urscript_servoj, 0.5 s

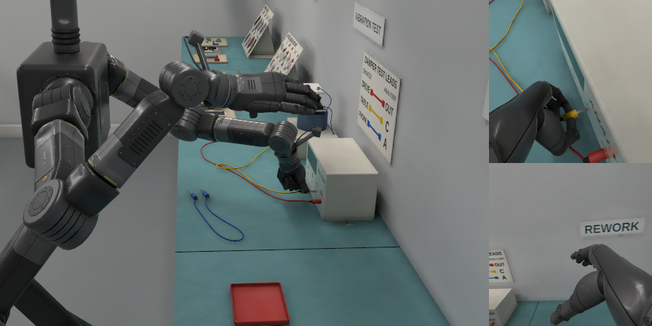R joints 18 72 23 113 -93 59 -134, 454 -379 484, 49 63 -61, 87 -29 39, 96, tips 15 -12 123, 21 106 124, 4 106 125, -13 107 122, -28 104 102. L joints 53 11 -48 57 17 -87 133, 633 170 36, 38 -31 -87, 3 -94 34, 2, tips 18 -35 105, 18 -58 108, 7 -46 62, -10 -43 56, -22 -42 51. Torso joints 343. Base. Camera 267 -1514 823, 10 92 -37, 100 -10 2
servoj([0.3201, 1.2589, 0.4061, 1.9646, -1.6318, 1.0300, -2.3322]) # right
rq_move(0) # right
set_thumb([0.015, -0.012, 0.123]) # right
set_index([0.021, 0.106, 0.124]) # right
set_middle([0.004, 0.106, 0.125]) # right
set_ring([-0.013, 0.107, 0.122]) # right
set_little([-0.028, 0.104, 0.102]) # right
servoj([0.9280, 0.1995, -0.8421, 0.9990, 0.3037, -1.5237, 2.3215]) # left
rq_move(249) # left
set_thumb([0.018, -0.035, 0.105]) # left
set_index([0.018, -0.058, 0.108]) # left
set_middle([0.007, -0.046, 0.062]) # left
set_ring([-0.010, -0.043, 0.056]) # left
set_little([-0.022, -0.042, 0.051]) # left
set_torso([0.343])
set_base([0.000, 0.000, 0.0000])

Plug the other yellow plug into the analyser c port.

servoj([0.3194, 1.2576, 0.4068, 1.9628, -1.6309, 1.0303, -2.3345]) # right
servoj([0.9712, 0.1582, -0.8391, 0.8913, 0.3011, -1.4779, 2.2969]) # left
rq_move(254) # left
set_thumb([0.019, -0.046, 0.099]) # left
set_index([0.021, -0.044, 0.099]) # left
set_middle([0.007, -0.046, 0.063]) # left
set_ring([-0.011, -0.044, 0.055]) # left
set_little([-0.021, -0.041, 0.052]) # left
set_base([0.000, 0.000, -0.0001])
